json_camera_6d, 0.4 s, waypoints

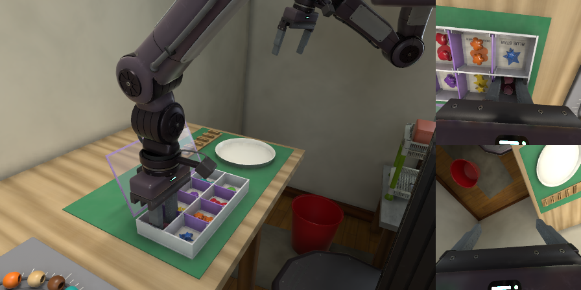R 224 -302 907, -21 79 58, -79 21 -58, 110. L -101 148 543, -3 90 42, -48 36 -80, 29. Camera 1169, 3 -91 -42
{"right": {"position": [0.224, -0.302, 0.907], "rotation": [0.578, 0.579, -0.575, -0.788, 0.214, -0.577], "gripper": 0.110}, "left": {"position": [-0.101, 0.148, 0.543], "rotation": [0.875, 0.233, -0.425, -0.483, 0.357, -0.800], "gripper": 0.029}}

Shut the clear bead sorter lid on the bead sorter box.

{"right": {"position": [0.224, -0.301, 0.907], "rotation": [0.578, 0.578, -0.575, -0.788, 0.214, -0.577], "gripper": 0.110}, "left": {"position": [-0.099, 0.017, 0.488], "rotation": [0.875, 0.232, -0.424, -0.483, 0.357, -0.800], "gripper": 0.053}}
